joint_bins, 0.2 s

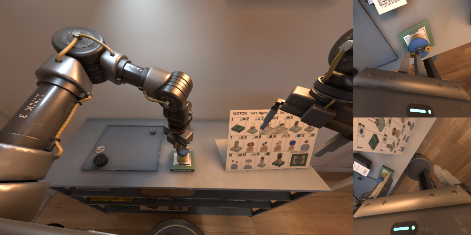R joints 150 41 -113 133 -74 45 -142, 360 -267 339, 0 0 -100, -64 -77 0, 110. L joints 111 5 -105 114 -69 14 -15, 425 36 145, 0 0 -100, -55 -84 0, 14. Torso joints 686. Base. Camera 133 9 588, 73 8 -67, 11 -99 0

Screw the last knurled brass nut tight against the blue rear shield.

128 128 128 128 128 128 128 255 132 127 122 126 133 131 42 1 128 128 128 128
